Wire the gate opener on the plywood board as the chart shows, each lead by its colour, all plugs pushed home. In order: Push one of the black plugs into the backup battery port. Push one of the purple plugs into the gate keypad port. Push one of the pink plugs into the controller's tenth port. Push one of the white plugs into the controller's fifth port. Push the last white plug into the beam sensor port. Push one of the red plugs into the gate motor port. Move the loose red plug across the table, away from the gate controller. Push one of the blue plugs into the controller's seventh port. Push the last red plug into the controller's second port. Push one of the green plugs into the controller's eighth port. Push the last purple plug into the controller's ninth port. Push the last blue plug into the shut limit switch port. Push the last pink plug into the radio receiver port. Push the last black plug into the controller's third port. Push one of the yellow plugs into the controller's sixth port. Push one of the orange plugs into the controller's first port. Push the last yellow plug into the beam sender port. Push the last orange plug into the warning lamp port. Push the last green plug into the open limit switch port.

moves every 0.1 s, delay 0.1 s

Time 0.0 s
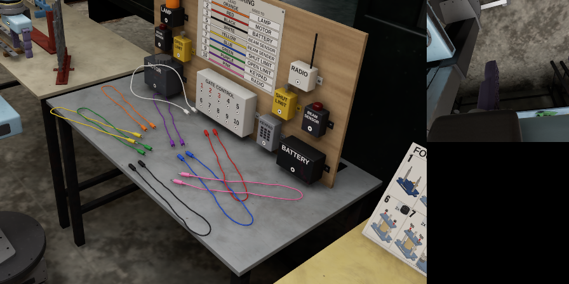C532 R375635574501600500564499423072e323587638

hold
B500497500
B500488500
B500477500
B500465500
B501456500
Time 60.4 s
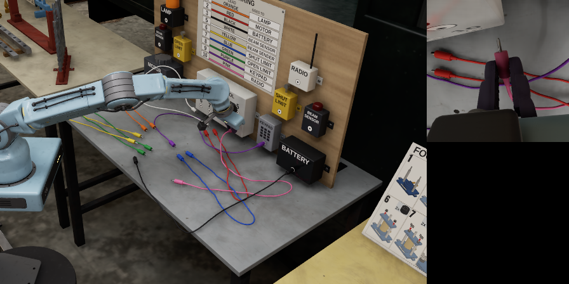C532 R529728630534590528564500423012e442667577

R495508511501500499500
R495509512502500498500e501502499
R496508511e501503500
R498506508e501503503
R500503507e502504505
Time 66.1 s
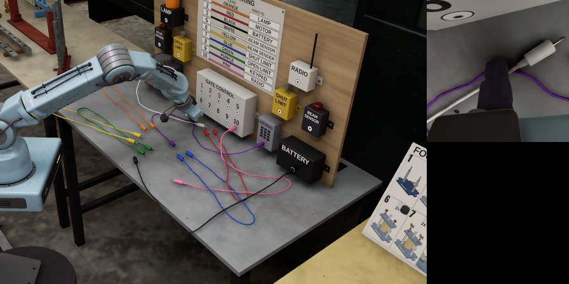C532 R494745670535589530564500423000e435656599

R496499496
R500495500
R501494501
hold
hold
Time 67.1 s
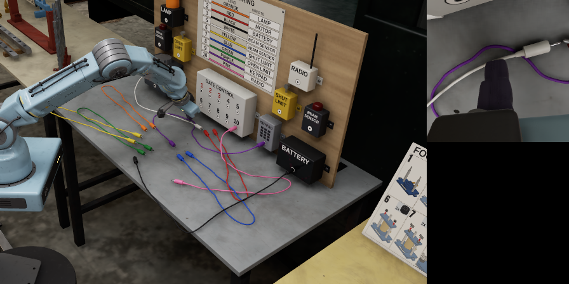C532 R492738667536590524555500417000e432650600

R497487495499527502500
R498487494498529502500
R498487495498530503500
R498487497499530503500e491496517
R500487497499530502500e493500516
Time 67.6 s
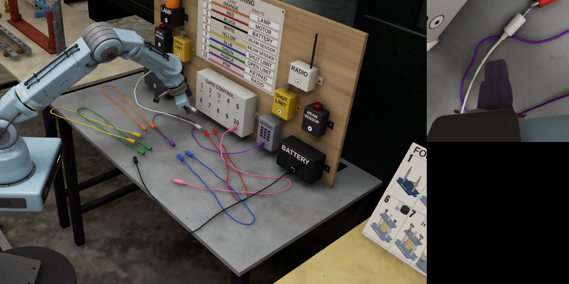C532 R490731665538592502504501400000e424644611

R501488498500530502525
R503489501500529503500
R506492503500528503500
R508499503500527502500
R508505501501524502500
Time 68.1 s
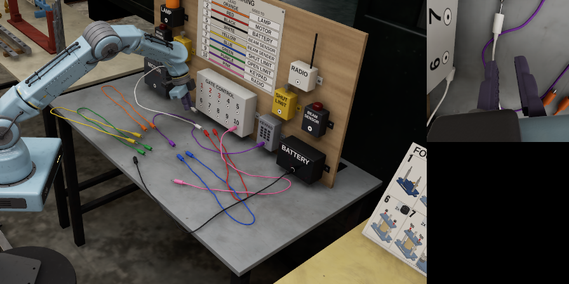C532 R492726665530594483451500413025e423648621

R508509499501517501500
R506511498500508500500
R503507498500503500500
R501503499
hold
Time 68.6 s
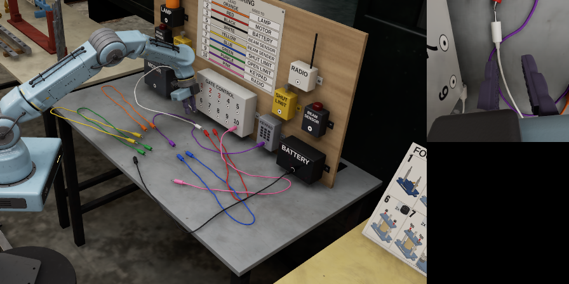C532 R495730665525595480437500423025e425654624

hold
R504506499498498498503
R509512497496496495500
R514520497494494492500
R515525496493492489500
R511526497494494491500
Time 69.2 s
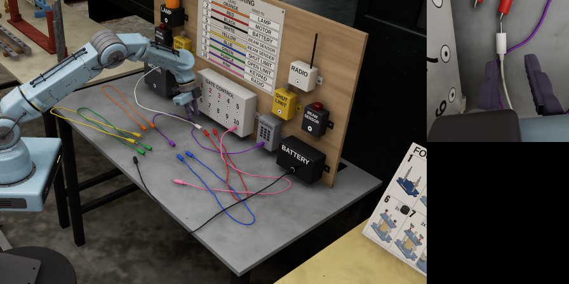C532 R499737663535590475442500418028e426658627

R507522499497497495500e504513505
R503516500
R501510499
R499504500
hold
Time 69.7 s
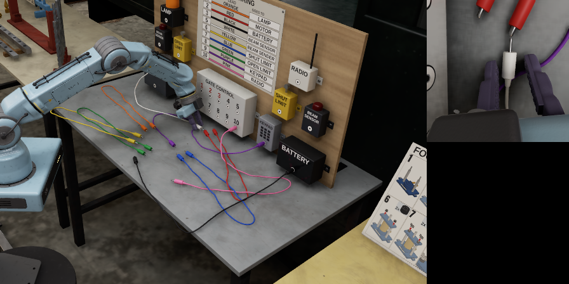C532 R502745663542587473446500416028e427662629

hold
R499502500500500500472
hold
hold
hold
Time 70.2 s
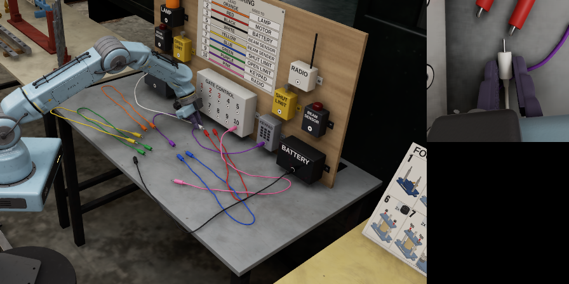C532 R502745663543586473446501416013e427662629

hold
hold
hold
hold
R498493501
R496483500500499501500
